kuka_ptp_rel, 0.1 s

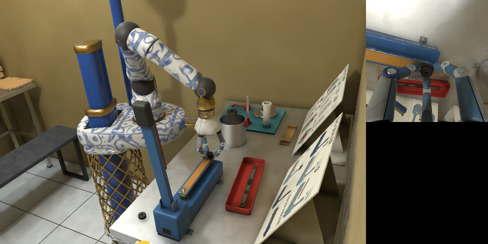R joints 86 37 54 109 -38 53 -70, 367 -310 906, 0 0 -100, 56 83 0, 33, tips 0 -25 147, 22 12 147, -22 12 147. Torso joints 512. Base. Camera 476 -1286 1533, -17 88 -45, 98 15 -10

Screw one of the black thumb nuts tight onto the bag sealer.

PTP_REL {A1 1.25, A2 1.22, A3 2.11, A4 -0.03, A5 -1.83, A6 1.13, A7 -9.88}
